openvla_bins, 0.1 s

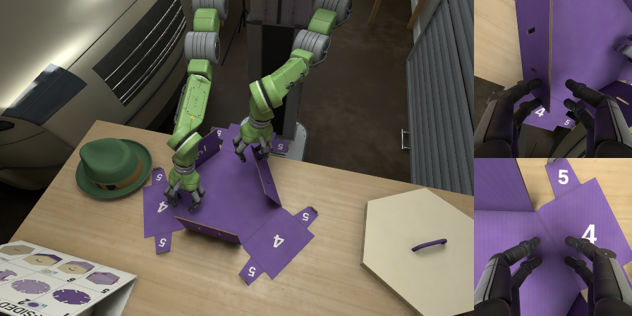R -171 144 927, -12 76 64, -96 -25 12, 38, tips 19 -27 147, 18 27 147, -18 27 146, -18 -27 146. L 45 -14 912, -11 58 81, -97 11 -21, 36, tips 18 27 147, 18 -26 146, -18 -27 146, -18 27 147. Base. Camera 868, -6 -55 -83

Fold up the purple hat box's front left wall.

128 128 128 128 128 128 77 128 128 128 128 128 128 128 128 128 128 128 128 119 136 133 128 130 127 69 128 128 128 128 128 128 128 128 128 128 128 128 128 128 128
